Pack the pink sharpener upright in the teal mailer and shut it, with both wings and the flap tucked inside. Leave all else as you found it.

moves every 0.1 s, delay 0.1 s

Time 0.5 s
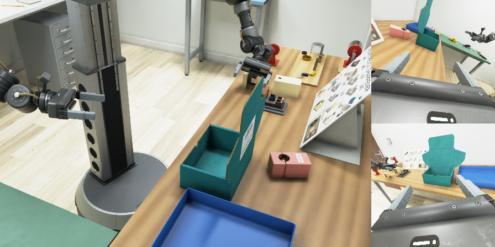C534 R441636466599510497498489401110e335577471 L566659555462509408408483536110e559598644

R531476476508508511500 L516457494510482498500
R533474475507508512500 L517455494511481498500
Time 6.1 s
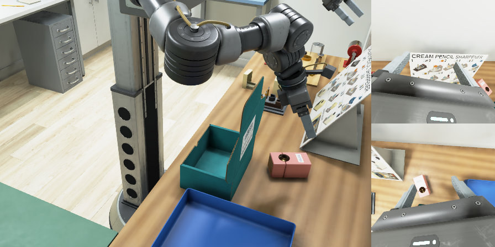C534 R583633438542591491488496401088e503567407 L653598555566556450439500421110e607542654

R502538527503494518500e544491524
R501539527503494518500e545494529
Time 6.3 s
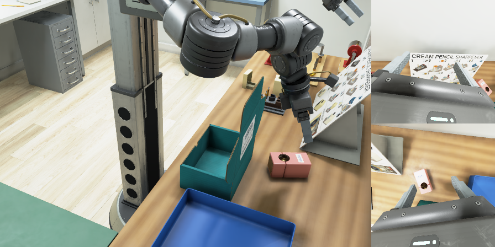C534 R583640443531595494491496400088e512565411 L653598555566556450439500421110e607542654

R502538527503494518500e544501534
R501537527502495518500e542505538
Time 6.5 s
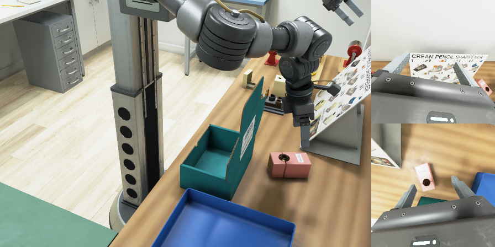C534 R583648449519598497496498400088e520564416 L653598555566556450439500421110e607542654

R501530523502496515500e536504536
R501522517501497511500e526504529
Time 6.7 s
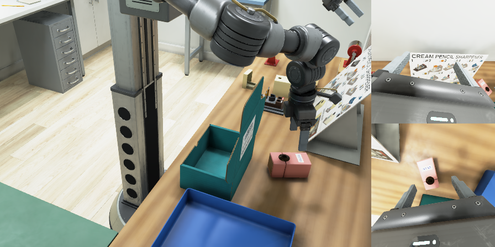C534 R584655454507600499499499400088e528565423 L653598555566556450439500421110e607543654

R501512509501498506500e514502517
hold
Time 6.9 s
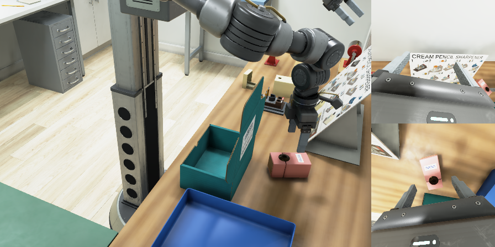C534 R584659456501600499501499400088e534565429 L653598555566556450439500421110e607542654

hold
hold
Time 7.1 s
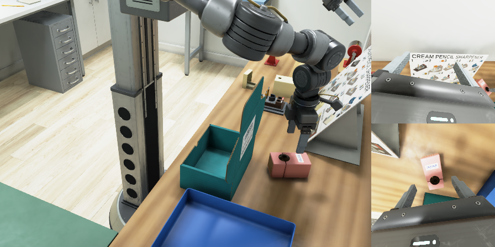C534 R584659457500600500502500400088e535566431 L653598555566556450439500421110e607542654

hold
R500510500500501500500
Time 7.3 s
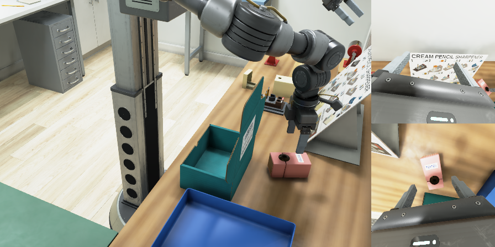C534 R584659457500600500502500400088e535566431 L653598555566556450439500421110e607542654

R501522500
R500536500500502500500
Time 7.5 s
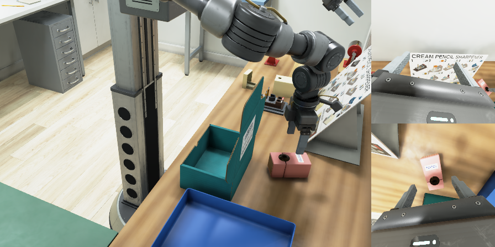C534 R584661457500600500501500400088e535566431 L653598555566556450439500421110e607542654

R500543500
R499548499
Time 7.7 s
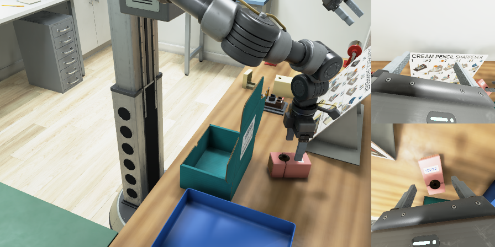C534 R584668457500600500500500400088e536570433 L653598555566556450439500421110e607542654

R500545499500500500460
R500532500499500500460
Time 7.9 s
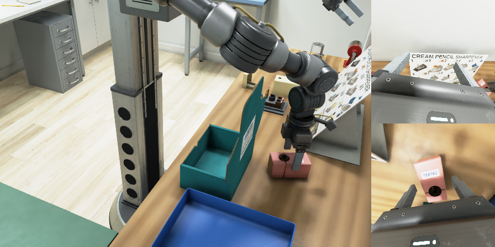C534 R584678457500600500499500400088e536575437 L653598555566556450439500421110e607542654

R501517501500500499460
R500506500500500499460
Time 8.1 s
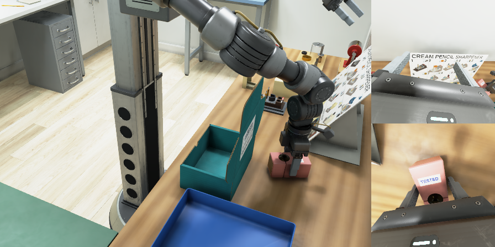C534 R584683457499600500499500400064e536580441 L653598555566556450439500421110e607542654

R500502500500500499460
R500502500500500500490
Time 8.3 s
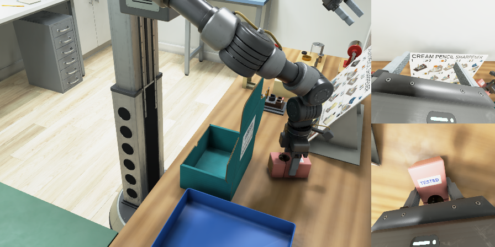C534 R584684457500600500499500400058e536580441 L653598555566556450439500421110e607542654

R500502500500500500490
R500502500500500500490
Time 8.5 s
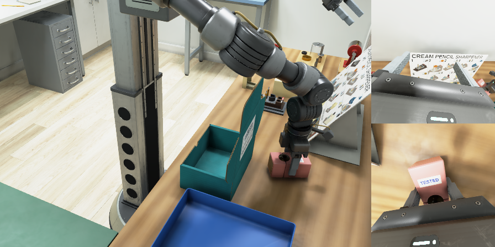C534 R584684457500600500499500400058e536580442 L653598555566556450439500421110e607542654

hold
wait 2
R499490500
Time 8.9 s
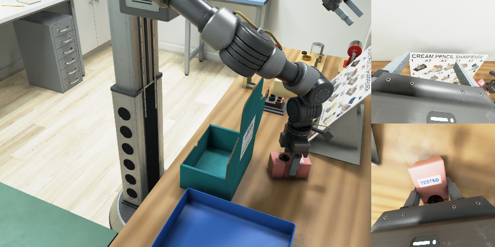C534 R584684457500600500500500400058e536580442 L653598555566556450439500421110e607542654

R499477500
R501457500
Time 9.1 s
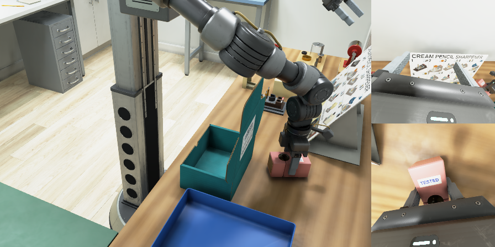C534 R584682457500600500500500400058e536580441 L653598555566556450439500421110e607542654

R500444500
R501436502
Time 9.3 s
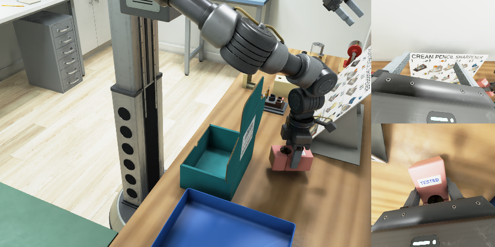C534 R584674457500600500500500400058e536576437 L653598555566556450439500421110e607542654

R501434503500498500500e501456481
R502435505e506447487
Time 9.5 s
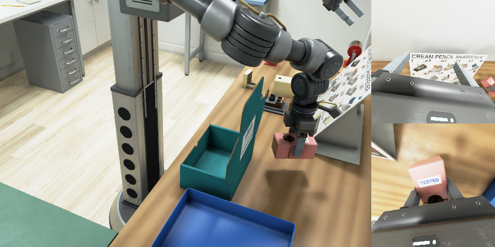C534 R584662457500600500500500400058e535570433 L653598555566556450439500421110e607542654

R503436507500497500500e510438493
R504438511500497500500e513433501
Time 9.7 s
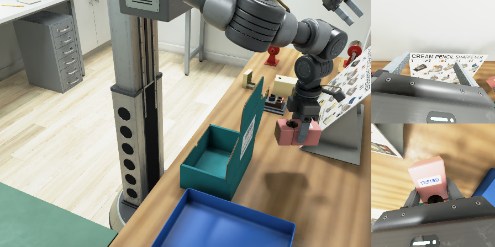C534 R585650458500600500501500400058e536560430 L653598555566556450439500421110e607542654

R505439516500496501500e512435508
R508441523500496501500e513441515
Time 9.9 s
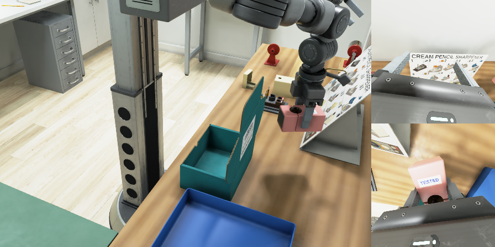C534 R586639460501600500504500400058e538548430 L653598555566556450439500421110e607542654

R511446529500496501500e513451521
R516454539500496500500e517457531
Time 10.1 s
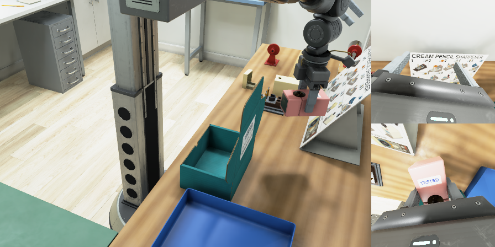C534 R587628464500600500506500400058e541537432 L653598555566556450439500421110e607543654

R518465544500496500500e519467537
R517477542500496500500e518479536
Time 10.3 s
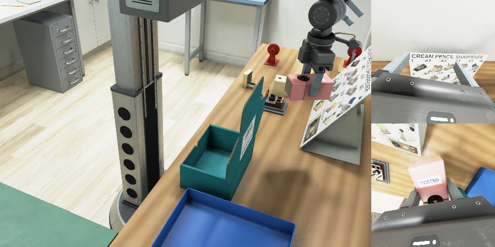C534 R590620472500600500509500400058e544529437 L653598555566556450439500421110e607543654

R513487533e514490529
R506495519e508496517
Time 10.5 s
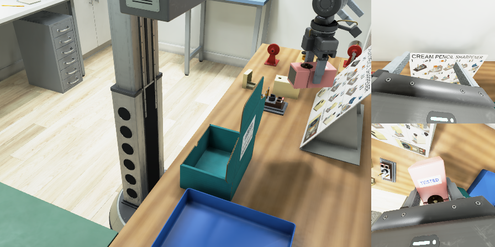C534 R594616480500600500511500401058e547524445 L653598555566556450439500421110e607542654

R503497507
hold
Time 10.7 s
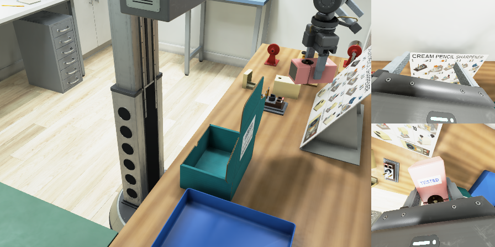C534 R595615483500600499512499401058e549523449 L653598555566556449439500421110e607543654

hold
hold
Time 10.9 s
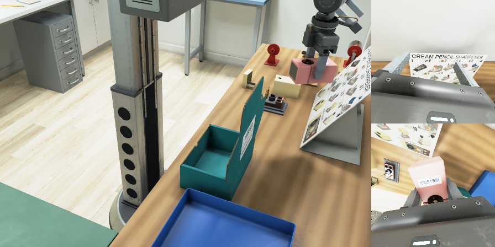C534 R595615483500600500511500401058e549523449 L653598555566556450439500421110e607542654

B497500500
B487500500
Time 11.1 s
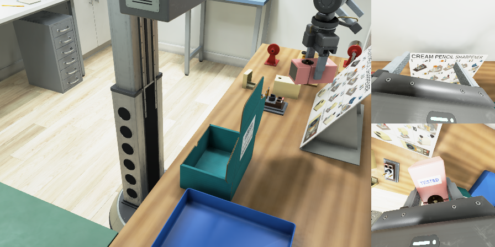C534 R595616483500600500511500401058e549523449 L653598555566556450439500421110e607542654

B472500500
B458500500
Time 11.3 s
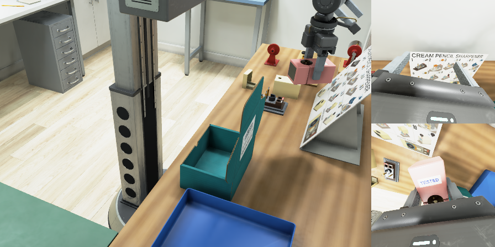C534 R593616484499600500511500401058e548523450 L651599556565556450439500421110e606542654

B446500500
B439500500
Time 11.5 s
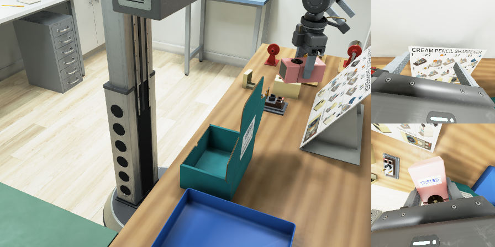C534 R586617488499600500511500401058e540523453 L644599559565557450439500421110e599542658

B435500500
B436500500
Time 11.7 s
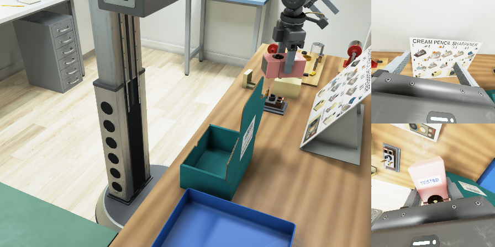C534 R572615494500600500511500401058e529523459 L630598566566556449439500421110e588542664

B442500499
B450500499
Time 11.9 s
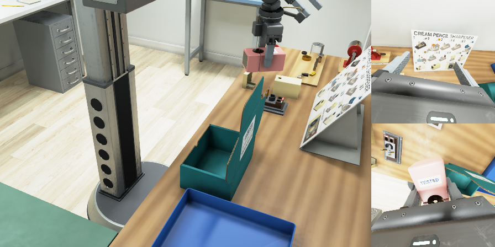C534 R559615501501600499511499401058e518523465 L618597573566555449439500421110e577542670

B461500499
B475500500
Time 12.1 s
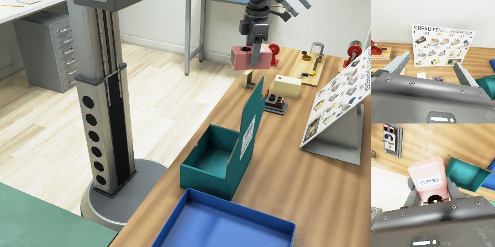C534 R552615505500600500511500401058e508523470 L610598577566556449439500421110e567542674

hold
hold
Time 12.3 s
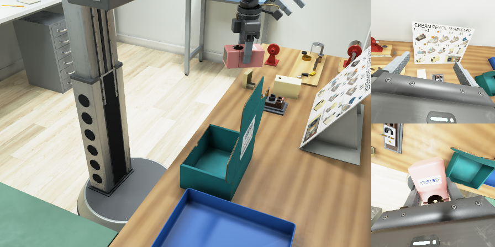C534 R547615507500600500511500401058e503523473 L605597579566556449439500421110e562542677

hold
hold
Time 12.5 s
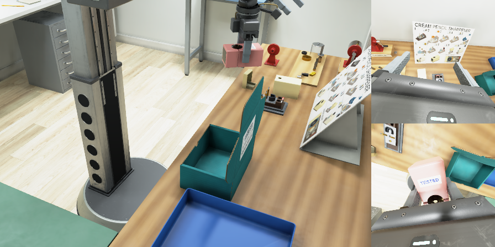C534 R548615507500600500511500401058e502523473 L606598579566556449439500421110e561542678

R499499500
hold
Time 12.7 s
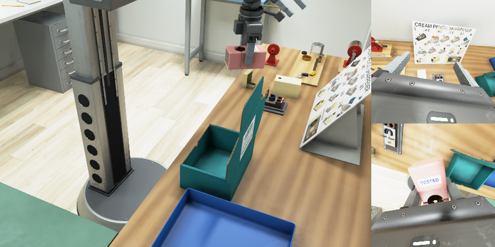C534 R549616506500600500511500401058e503523473 L607599578565556449439500421110e561542677

hold
hold
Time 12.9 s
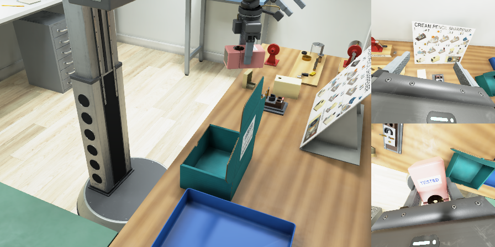C534 R548615507500600500511500401058e502523473 L606598578566556449439500421110e562542677

hold
R501500498 L501502498500500500460
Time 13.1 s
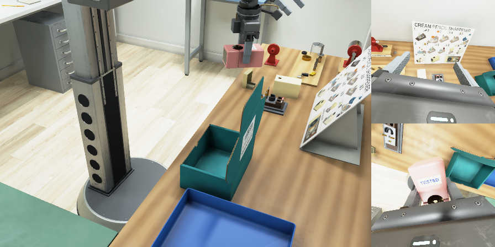C534 R548615507500600500511500401058e502523473 L606598579566556449439500421110e561542677

R495497490500499500500 L496504492500502500460
R488493480 L490506484501505500460
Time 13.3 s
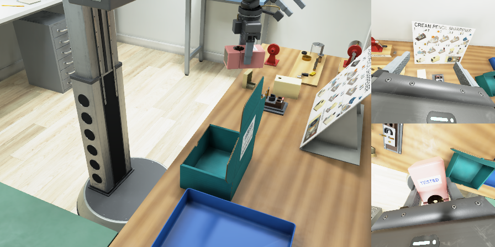C534 R548616506500600500511500401058e502523473 L607599578565556449439500421110e562543677

R481490465500498499500 L484511473502508501460
R477489453500497500500 L481516463502510501460
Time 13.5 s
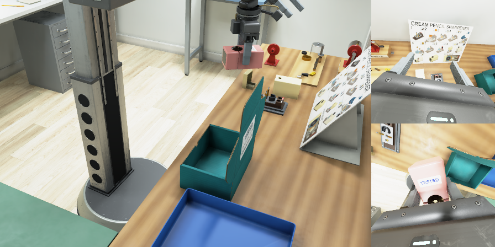C534 R546614502500600500512500401058e501522470 L605600575563556447436501423084e562543676

R475488445500497500500 L480519458502511502473
R475488445500497500500 L480520457502511502500
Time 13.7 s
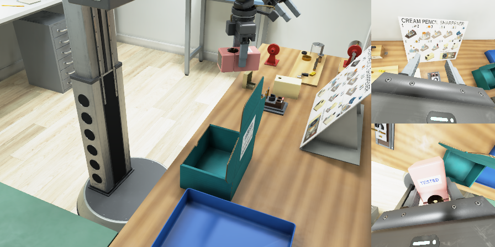C534 R541612493501600500514500401058e496520463 L601603568559558444431501428055e565545671

R474489447500496500500 L479519459502511501500e512509466
R473489449500495500500 L478519461502511501500e511507465
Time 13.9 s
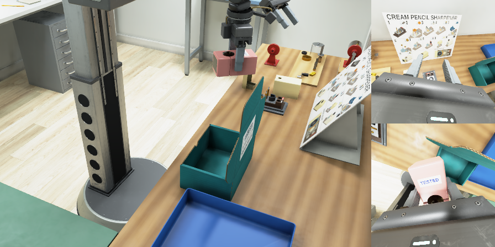C534 R536610482501600500516500401058e489518455 L597607559554560441425501433050e567547665

R473490449500495500500 L478518461502511501500
R472492447499495500500 L479518460503511501500
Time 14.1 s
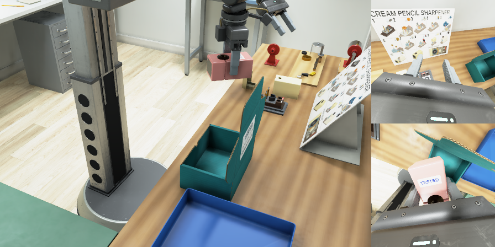C534 R531608473501600500520500402058e482517448 L593611552549561438421502439050e570549659

R473496446499494500500e462493474 L479520459503512501500
R473499446499493500500 L479520459503512502500
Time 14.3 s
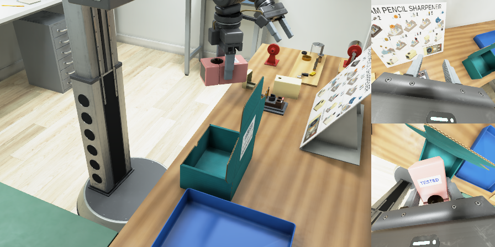C534 R526607463501600500523499403058e475516442 L589614544544562435417502445050e571551652

R474507450500490500500 L479520460502511502500
R476516457500487500500 L478519461502511501500
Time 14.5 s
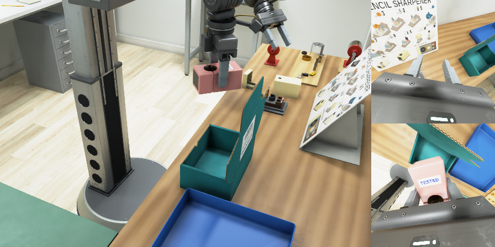C534 R521608452501600499528499404058e468515437 L585618536538564433412502452050e572553645

R485532478500484499500 L478519461502511501500
R496544500499483500500 L479519460502512501500
